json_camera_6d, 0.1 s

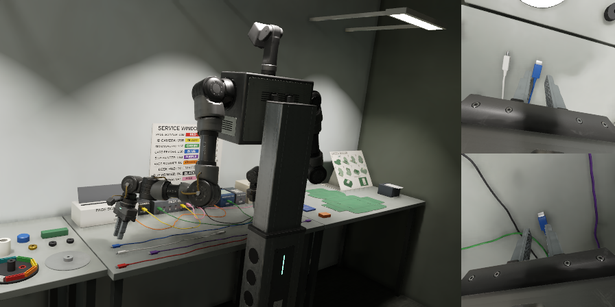R 143 302 1992, 9 94 33, 64 20 -74, 26. L -446 323 1530, -29 96 1, -62 -19 76, 26. Base. Camera 1436, 10 -98 -17
{"right": {"position": [0.143, 0.302, 1.992], "rotation": [0.766, -0.276, 0.581, 0.637, 0.198, -0.745], "gripper": 0.026}, "left": {"position": [-0.446, 0.323, 1.530], "rotation": [-0.726, -0.214, -0.654, -0.625, -0.193, 0.757], "gripper": 0.026}, "base": [0.000, 0.000, 0.000]}

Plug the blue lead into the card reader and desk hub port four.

{"right": {"position": [0.148, 0.320, 1.990], "rotation": [0.743, -0.339, 0.578, 0.657, 0.199, -0.727], "gripper": 0.026}, "left": {"position": [-0.447, 0.340, 1.532], "rotation": [-0.711, -0.273, -0.648, -0.617, -0.198, 0.761], "gripper": 0.026}, "base": [0.000, 0.000, 0.000]}
